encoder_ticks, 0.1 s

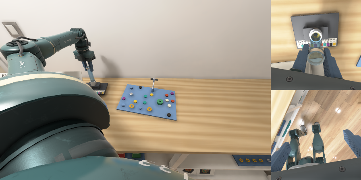R joints 135 46 -106 109 -55 97 -119, 372 -187 396, 0 0 -100, 0 -100 0, 110. L joints 30 91 -35 57 -87 87 -6, 308 721 171, 0 0 -100, 47 -89 0, 29. Torso joints 400. Base. Head 46 42. Camera 87 61 555, 52 53 -67, 72 -69 0
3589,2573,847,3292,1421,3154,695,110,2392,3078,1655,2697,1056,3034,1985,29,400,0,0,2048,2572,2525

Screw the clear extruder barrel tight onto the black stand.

3589,2574,847,3292,1421,3154,694,110,2387,3081,1654,2698,1067,3031,1759,0,400,0,0,2048,2571,2526
